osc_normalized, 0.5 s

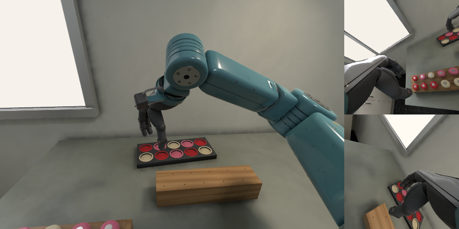R 531 -209 191, 0 0 -100, 100 1 0, 66, tips 15 7 124, 21 87 126, 4 87 125. L 423 115 326, 0 0 -100, -100 0 0, 45, tips 15 -17 124, 24 -77 125, 6 -77 125. Base. Head -34 24. Camera 206 -51 418, 76 -50 -41, -55 -83 0

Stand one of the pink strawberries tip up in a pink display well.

[-0.009, 0.003, 0.239, 0.000, 0.000, 0.000, -0.38, 0.000, 0.000, 0.000, 0.000, 0.000, 0.000, 0.000, 0.000, 0.000, -0.010, -0.002, 0.238, -0.007, -0.014, -0.001, 0.07, 0.000, 0.000, 0.000, 0.000, 0.000, 0.000, 0.000, 0.000, 0.000, 0.002, -0.001, 0.000, 0.000, 0.000]
